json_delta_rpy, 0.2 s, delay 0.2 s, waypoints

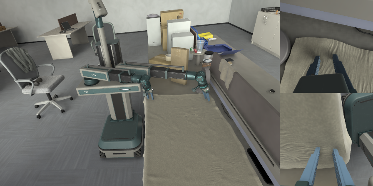R 213 382 16, -31 12 -94, -34 -94 0, 30. L 272 849 18, -11 33 -94, 95 32 0, 31. Camera 1442 432 848, -84 -9 -53, -5 99 -10

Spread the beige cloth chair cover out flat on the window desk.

{"right": {"position": {"x": 0.3, "y": -0.1, "z": -1.6}, "rotation": {"roll": -0.1, "pitch": -0.3, "yaw": 0.0}}, "left": {"position": {"x": 0.6, "y": 0.1, "z": -0.9}, "rotation": {"roll": 0.1, "pitch": 0.2, "yaw": 0.0}}}
